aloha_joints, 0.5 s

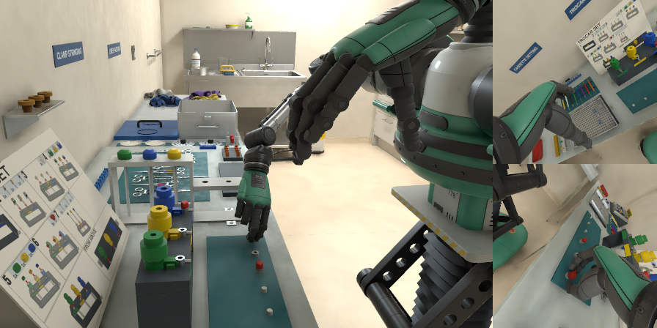R joints 79 76 -106 120 101 -35 -66, 361 -192 30, 21 0 -98, 0 100 0, 25, tips 15 26 124, 24 66 125, 6 66 125, -10 40 66, -22 39 60. L joints 89 91 -45 138 94 -93 48, 324 276 377, 0 0 -100, -100 0 0, 96, tips 15 12 123, 21 -106 124, 4 -106 125, -13 -107 122, -28 -104 102. Torso joints 346. Base. Camera 476 653 483, -11 -94 -32, -99 11 2
[1.555, 1.581, -0.778, 2.410, 1.648, -1.631, 0.835, 1.00, 0.015, 0.012, 0.123, 0.021, -0.106, 0.124, 0.004, -0.106, 0.125, -0.013, -0.107, 0.122, -0.028, -0.104, 0.102, 1.387, 1.330, -1.856, 2.092, 1.769, -0.617, -1.145, 0.26, 0.015, 0.026, 0.124, 0.024, 0.066, 0.125, 0.006, 0.066, 0.125, -0.010, 0.040, 0.066, -0.022, 0.039, 0.060, 0.346, 0.000, 0.000, 0.000]

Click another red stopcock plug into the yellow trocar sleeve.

[1.555, 1.581, -0.778, 2.410, 1.648, -1.631, 0.835, 1.00, 0.015, 0.012, 0.123, 0.021, -0.106, 0.124, 0.004, -0.106, 0.125, -0.013, -0.107, 0.122, -0.028, -0.104, 0.102, 1.387, 1.330, -1.856, 2.092, 1.769, -0.617, -1.145, 0.11, 0.015, 0.033, 0.124, 0.024, 0.056, 0.125, 0.006, 0.058, 0.125, -0.010, 0.040, 0.066, -0.021, 0.039, 0.060, 0.346, 0.000, 0.000, 0.000]
